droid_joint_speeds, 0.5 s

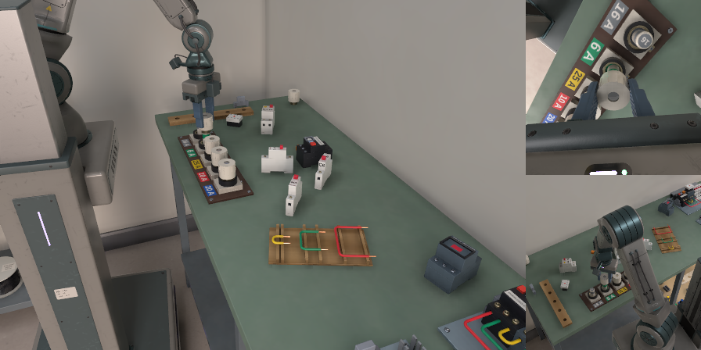R joints 62 21 -27 130 18 33 -152, 87 -374 899, 0 -1 -100, 76 -66 0, 38. Torso joints 503. Base. Camera -997 -292 1378, 83 -19 -52, -22 -98 0

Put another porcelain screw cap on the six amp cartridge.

[0.09, 0.11, 0.09, 0.03, 0.10, -0.13, -0.10, 0.74, 0.000, 0.000, 0.000, 0.000]
